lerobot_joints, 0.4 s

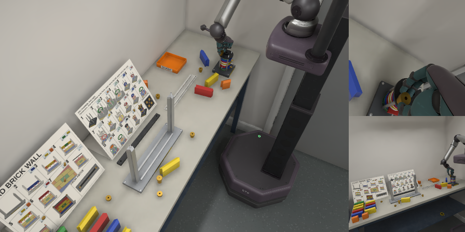R joints 26 78 36 105 83 -72 -5, 431 -75 151, 1 0 -100, -13 -99 0, 16, tips 16 32 124, 24 62 124, 5 64 125, -10 43 56, -22 42 51. Torso joints 978. Base. Camera -59 1314 1258, 33 -56 -76, -86 -51 0
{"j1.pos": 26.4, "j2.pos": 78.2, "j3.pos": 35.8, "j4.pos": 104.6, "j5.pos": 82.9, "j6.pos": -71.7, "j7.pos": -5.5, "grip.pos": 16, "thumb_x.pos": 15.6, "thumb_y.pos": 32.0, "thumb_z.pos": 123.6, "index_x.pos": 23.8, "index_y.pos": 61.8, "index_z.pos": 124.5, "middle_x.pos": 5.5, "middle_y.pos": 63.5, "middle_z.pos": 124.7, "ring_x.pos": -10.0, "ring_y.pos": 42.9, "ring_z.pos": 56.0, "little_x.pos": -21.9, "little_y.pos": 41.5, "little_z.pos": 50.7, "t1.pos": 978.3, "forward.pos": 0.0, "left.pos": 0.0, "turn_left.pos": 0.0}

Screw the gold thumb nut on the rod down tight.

{"j1.pos": 32.1, "j2.pos": 83.6, "j3.pos": 42.9, "j4.pos": 87.5, "j5.pos": 112.1, "j6.pos": -79.5, "j7.pos": 11.6, "grip.pos": 1, "thumb_x.pos": 17.6, "thumb_y.pos": 51.8, "thumb_z.pos": 116.9, "index_x.pos": 22.6, "index_y.pos": 55.4, "index_z.pos": 122.5, "middle_x.pos": 5.5, "middle_y.pos": 54.5, "middle_z.pos": 120.9, "ring_x.pos": -10.1, "ring_y.pos": 43.1, "ring_z.pos": 55.9, "little_x.pos": -21.5, "little_y.pos": 41.5, "little_z.pos": 50.6, "t1.pos": 978.0, "forward.pos": 0.0, "left.pos": -0.1, "turn_left.pos": 0.0}
